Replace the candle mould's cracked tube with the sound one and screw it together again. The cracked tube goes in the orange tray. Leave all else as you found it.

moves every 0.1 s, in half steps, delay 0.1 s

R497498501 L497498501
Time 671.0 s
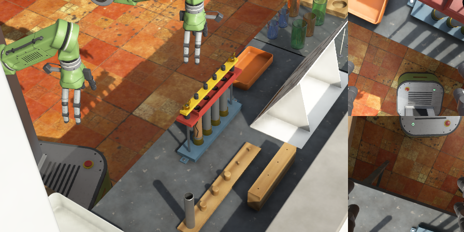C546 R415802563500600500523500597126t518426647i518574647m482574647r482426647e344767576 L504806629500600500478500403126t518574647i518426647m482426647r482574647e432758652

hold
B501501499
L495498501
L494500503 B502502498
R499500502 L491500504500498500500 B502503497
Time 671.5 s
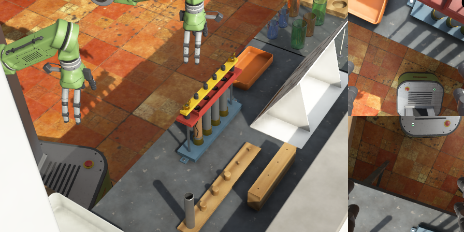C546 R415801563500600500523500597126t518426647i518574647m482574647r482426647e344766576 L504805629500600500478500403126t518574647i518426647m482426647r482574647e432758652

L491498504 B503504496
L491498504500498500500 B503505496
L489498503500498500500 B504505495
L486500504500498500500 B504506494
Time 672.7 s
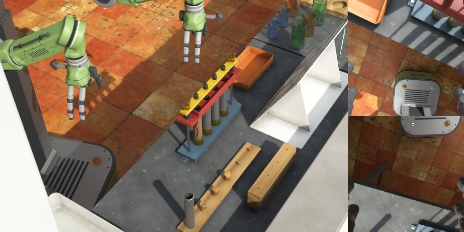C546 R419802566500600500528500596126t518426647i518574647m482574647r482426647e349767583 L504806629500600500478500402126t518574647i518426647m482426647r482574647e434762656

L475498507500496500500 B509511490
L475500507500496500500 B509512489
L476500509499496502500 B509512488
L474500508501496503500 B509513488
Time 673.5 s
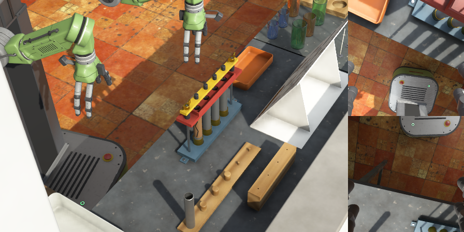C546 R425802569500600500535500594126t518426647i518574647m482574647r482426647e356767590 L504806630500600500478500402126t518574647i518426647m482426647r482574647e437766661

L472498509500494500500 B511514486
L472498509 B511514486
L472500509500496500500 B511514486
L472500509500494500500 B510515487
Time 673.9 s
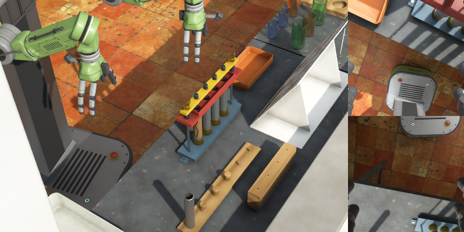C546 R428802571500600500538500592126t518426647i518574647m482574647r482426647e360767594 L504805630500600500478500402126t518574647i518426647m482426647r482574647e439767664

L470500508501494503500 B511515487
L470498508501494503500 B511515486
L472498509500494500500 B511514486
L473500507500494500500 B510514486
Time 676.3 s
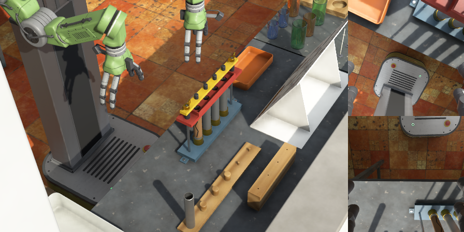C546 R446802576500600500556500583126t518426647i518574647m482574647r482426647e384767613 L504806631500600500479500402126t518574647i518426647m482426647r482574647e454771682

L489498503500496500500 B504505495
L491500504 B503505496
L491500504 B503504496
L492500502 B502503497
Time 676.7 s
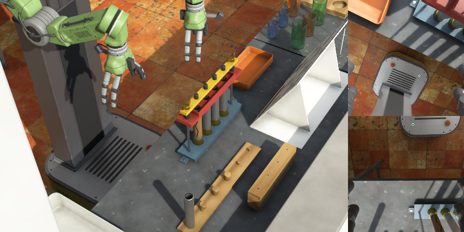C546 R447802577500600500557500582126t518426647i518574647m482574647r482426647e386767614 L505806631500600500479500402126t518574647i518426647m482426647r482574647e456771683

L494498503 B502502498
hold
hold
L497498501
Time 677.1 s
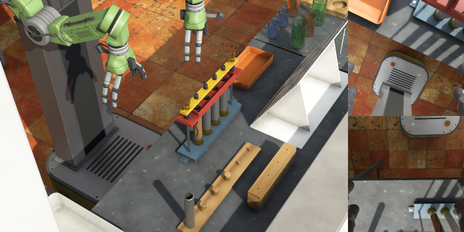C546 R448802577500600500557500582126t518426647i518574647m482574647r482426647e387767615 L505806631500600500479500402126t518574647i518426647m482426647r482574647e456771684

hold
hold
hold
R518494489500514500500t500504500i500496500m500496500r500504500 L496494486495506493500t500496500i500504500m500504500r500496500
R539490476500530500500t500509500i500491500m500491500r500509500 L492490470490510485500t500490500i500510500m500510500r500490500e493516501
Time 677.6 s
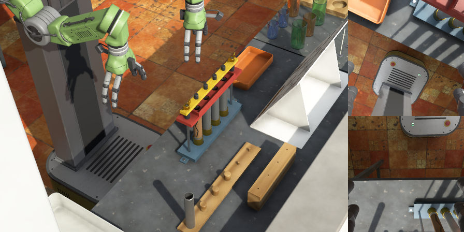C546 R448802577500600500558500581126t518426647i518573647m482573647r482427647e387767615 L504805630500600500479500402126t518574647i518426647m482426647r482574647e456771684

R560486463500546500500t500511500i500489500m500489500r500511500 L488486452485516478500t500488500i500512500m500512500r500488500e489516503
R570486457500556500500t500510500i500489500m500489500r500511500 L486484439483522474500t500490500i500511500m500511500r500489500
R571484453498560499500t500507500i500489500m500489500r500511500 L484480431480526470500t500493500i500511500m500511500r500489500
R565484450498560499500t500506500i500489500m500489500r500511500 L483478428477526468500t500495500i500511500m500511500r500489500
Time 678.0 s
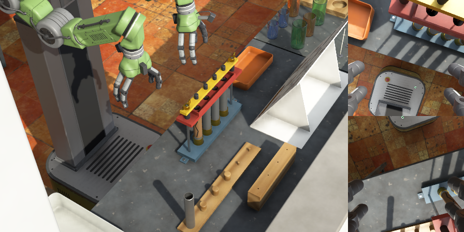C546 R461799569499600501582500557104t518440647i518560647m482560647r482440647e398764608 L502802619516598488465494406103t518560647i518440647m482440647r482560647e454775684

R552486445498560499500t500505500i500489500m500489500r500511500 L483478428476524466500t500495500i500511500m500511500r500489500
R538488441499560497500t500506500i500489500m500489500r500511500 L482480430478524467500t500494500i500511500m500511500r500489500
R525492436499560497500t500507500i500489500m500489500r500511500 L482480430479524465500t500493500i500511500m500511500r500489500
R515494433498560499500t500508500i500489500m500489500r500511500 L483480428479524465500t500492500i500511500m500511500r500489500
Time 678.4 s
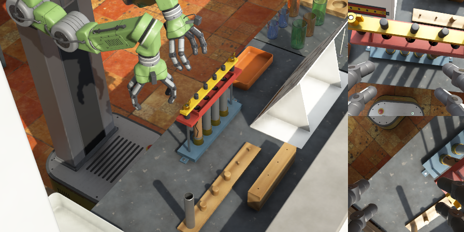C546 R471797557499600501598501517083t518447647i518546647m482546647r482454647e411761599 L500798603535588469447491415082t518553647i518454647m482454647r482546647e452782683

R509494432498560499500t500509500i500489500m500489500r500511500 L484480427479524465500t500491500i500512500m500512500r500488500
R505496431498562499500t500509500i500488500m500488500r500512500e525490461 L483480428479524465500t500491500i500512500m500512500r500488500e494512503
R505496431498560499500t500509500i500488500m500488500r500512500e512490479 L484480431478522467500t500491500i500512500m500512500r500488500e493518505
R504496433498558499500t500510500i500487500m500487500r500513500e520482461 L486484439479518468500t500490500i500513500m500513500r500487500e496512502
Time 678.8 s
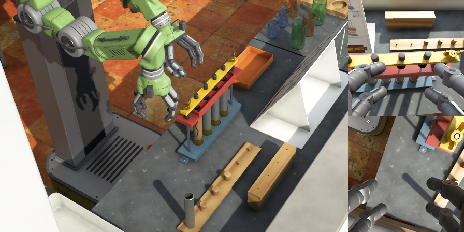C546 R473796542499600501596501473058t518458647i518532647m482532647r482468647e418760590 L497793587549572450432495427057t518541647i518468647m482468647r482532647e451786684

R504494440498552499500t500512499i500487499m500487499r500513499 L489488455484514475500t500488500i500507500m500507500r500493500
R503494454498540499500t500512499i500488499m500488499r500512499e514486471 L493490468489510482500t500488500i500506500m500506500r500494500
R500498475498522499500t500512500i500494500m500494500r500506500 L497496485494506490500t500487500i500504500m500504500r500496500
R499498493498508499500t500511500i500496500m500496500r500504500 Lt500496499i500509498m500509498r500491498
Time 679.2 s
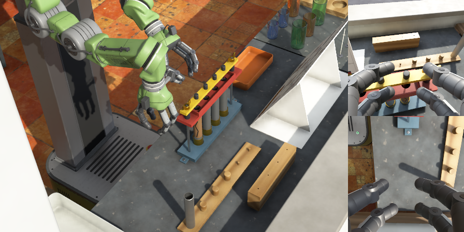C546 R474795530500600501582501443029t518473646i518518646m482518646r482482646e422756582 L495791577554558439425500433033t518527647i518478647m482478647r482522647e450788684

Rt500505500i500499500m500499500r500501500 Lt500487495i500522492m500522492r500478492
Rt500507497i500487495m500487495r500513495e500500500 Lt500497499i500502499m500502499r500498499e500510496
Rt500502500i500499500m500499500r500501500 Lt500499501i500493502m500493502r500507502
Rt500503500i500496499m500496499r500504499
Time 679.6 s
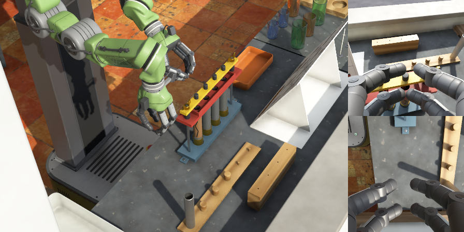C546 R474795530500600500581500442011t518483645i518510645m482510645r482490645e422756582 L495791577554557439425500434012t518517645i518490644m482490644r482510644e450788684

Rt500513495i500483492m500483492r500517492
Rt500502501i500504501m500504501r500496501
R500498504
R499498506 L500498504
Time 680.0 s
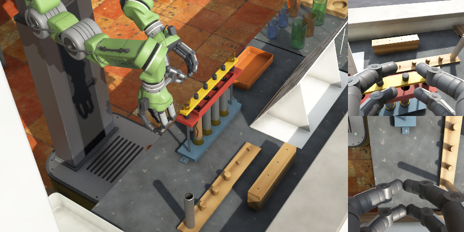C546 R474795530500600500581500442003t518488645i518507644m482509644r482491644e422756582 L495791577554557439425500434022t518519646i518481646m482481646r482519646e450789684

hold
Rt500499500
R499498502
hold
L504508498
L512524486
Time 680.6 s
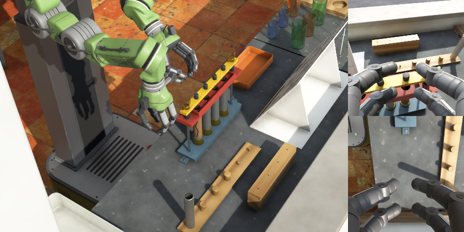C546 R474795530500600500581500442014t518485647i518515646m482515646r482485646e422756582 L496791577554557439425500434022t518519646i518481646m482481646r482519646e450789684

L521536475499500502500
L526540471
L526534471
L522528473
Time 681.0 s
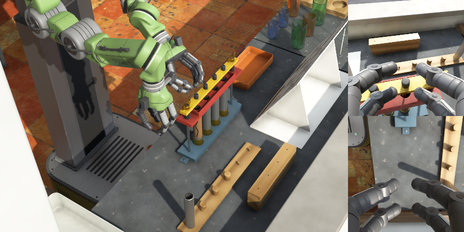C546 R474795530500600500581500442014t518485647i518515646m482515646r482485646e422756582 L500798572554558439425500434022t518519646i518481646m482481646r482519646e451790681

L514518483
L507508495
hold
hold
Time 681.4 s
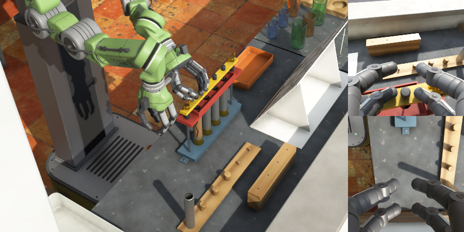C546 R474795530500600500581500442014t518485647i518515646m482515646r482485646e422756582 L503802568554558439425500434022t518519646i518481646m482481646r482519646e452790678

hold
L499498502t500495500i500504500m500504500r500495500
hold
Lt500495500i500505500m500505500r500495500
Lt500495500i500505500m500505500r500495500
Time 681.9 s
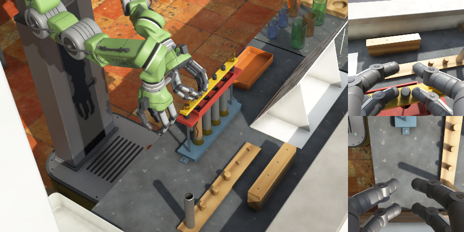C546 R474795530500600500581500442014t518485647i518515646m482515646r482485646e422756582 L503802568554558439425500434015t518515646i518484646m482484646r482515646e452790678

Lt500496500i500505500m500505500r500495500
Lt500495500i500505500m500500499r500499500
Lt500495500i500505500m500500499r500500499
Lt500495500i500505500
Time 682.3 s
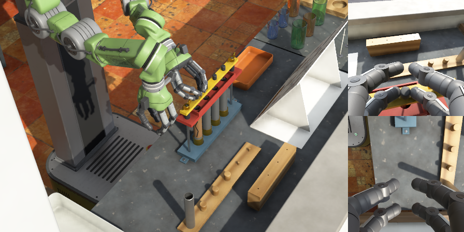C546 R474795530500600500581500442014t518485647i518515646m482515646r482485646e422756582 L503802568554558439425500434003t518509646i518490647m482486647r482513647e452790678

Lt500496500i500505500
Lt500499499i500503499m500503499r500496499
Lt500496497i500508496m500509497r500490497
Lt500498498i500504497m500505498r500494498
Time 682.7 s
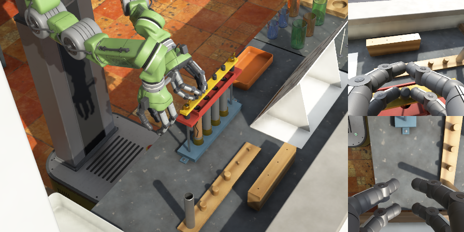C546 R474795530500600500581500442014t518485647i518515646m482515646r482485646e422756582 L503802568554558439425500434000t518507646i518493647m482486646r482513646e452790678

Lt500498499i500503498
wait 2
L499474502
L499448502
L499422502
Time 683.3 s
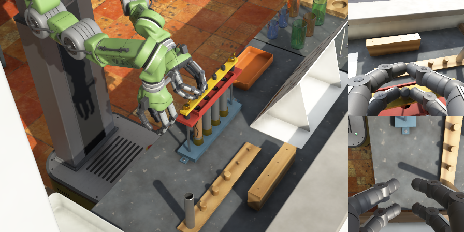C546 R474795530500600500581500442014t518485647i518515646m482515646r482485646e422756582 L503800568554558439425500434000t518507646i518493646m482486646r482512646e452790678

L500406504
L501388503
L499378502
L499374502
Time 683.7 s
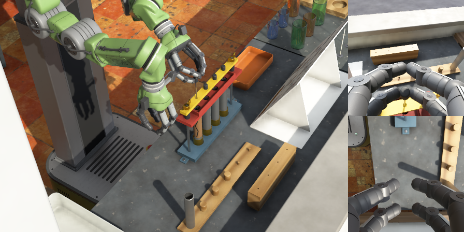C546 R474795530500600500581500442014t518485647i518515646m482515646r482485646e422756582 L503781569554557438425499434000t518507646i518493646m482486646r482512646e453785672

L499374502
L502374501
L508382498
L539434476500498500500
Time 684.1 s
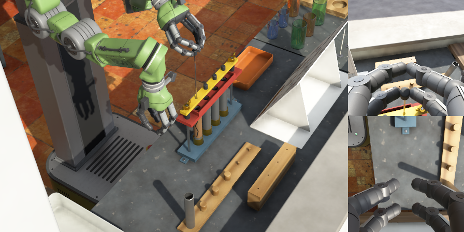C546 R474795530500600500581500442014t518485647i518515646m482515646r482485646e422756582 L503755568554558438425500434000t518507646i518493646m482486646r482512646e456774660

L572492454500496500500
L591534441500496500500
L595550439498496499500
L595556439498496499500
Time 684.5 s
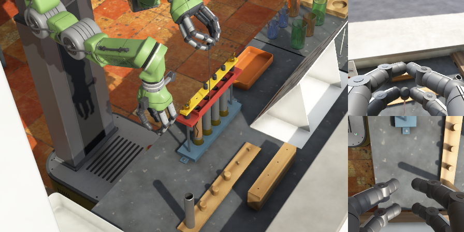C546 R474795530500600500581500442014t518485647i518515646m482515646r482485646e422756582 L516750560555558440426500432000t518507646i518493646m482486646r482512646e463767650

L592556440498496499500
L591554441498496499500
L592556440
L594556441497496498500
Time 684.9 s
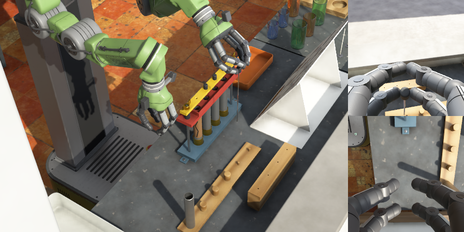C546 R474795530500600500581500442014t518485647i518515646m482515646r482485646e422756582 L535761547557558442429500430000t518507646i518493646m482486646r482512646e472765643

L592558440
L585562445497496501500
L572564454
L545562473
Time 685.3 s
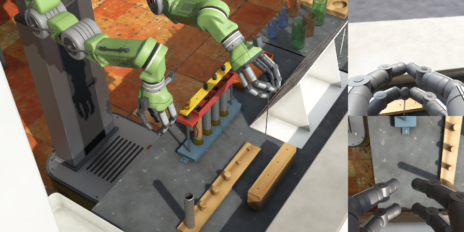C546 R474795530500600500581500442014t518485647i518515646m482515646r482485646e422756582 L555773534559558444431500428000t518507646i518493646m482486646r482512646e481758634

L520556489
L504536500498500499500
hold
L498502503
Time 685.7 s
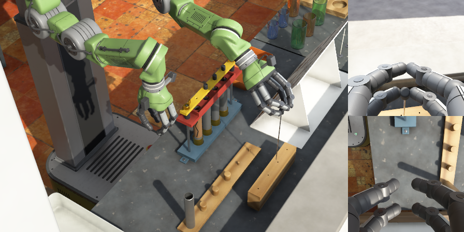C546 R474795530500600500581500442014t518485647i518515646m482515646r482485646e422756582 L561783530559558444431500428000t518507646i518493646m482486646r482512646e485755631

hold
hold
hold
hold
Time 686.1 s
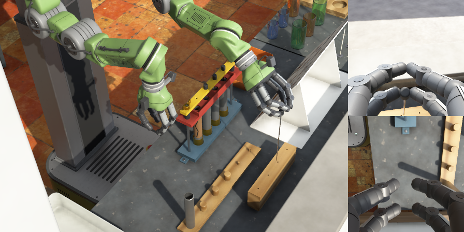C546 R474795530500600500581500442014t518485647i518515646m482515646r482485646e422756582 L561784530559558444431500428000t518507646i518493646m482486646r482512646e485755631

L499500506
L501502507
L502502508
L505502507
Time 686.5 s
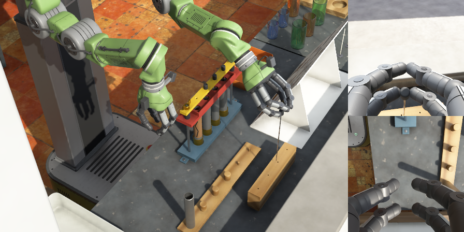C546 R474795530500600500581500442014t518485647i518515646m482515646r482485646e422756582 L561784530559558444431500428000t518507646i518493646m482486646r482512646e485756632

L505502507
L502504508
L502504508
L502502508
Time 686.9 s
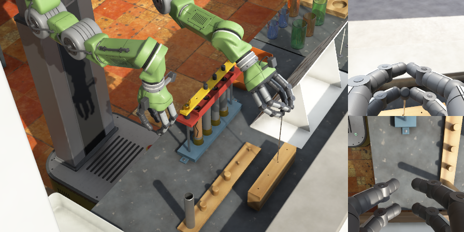C546 R474795530500600500581500442014t518485647i518515646m482515646r482485646e422756582 L562786531559558444431500428000t518507646i518493646m482486646r482512646e485756632

L501500505
L500504504
L498506503
L498506503
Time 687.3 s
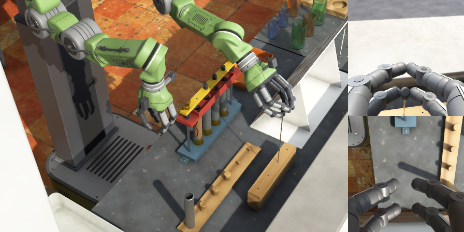C546 R474795530500600500581500442014t518485647i518515646m482515646r482485646e422756582 L563787531559558444431500428000t518507646i518493646m482486646r482512646e485757633

L498504503
L500504504
hold
hold
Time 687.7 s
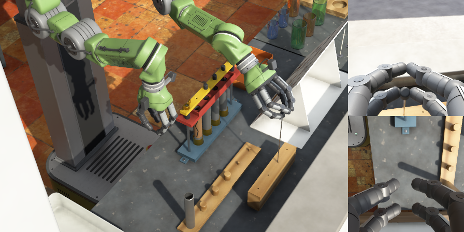C546 R474795530500600500581500442014t518485647i518515646m482515646r482485646e422756582 L563788531559558444431500428000t518507646i518493646m482486646r482512646e485757633

hold
hold
hold
L498496503
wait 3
L498514503
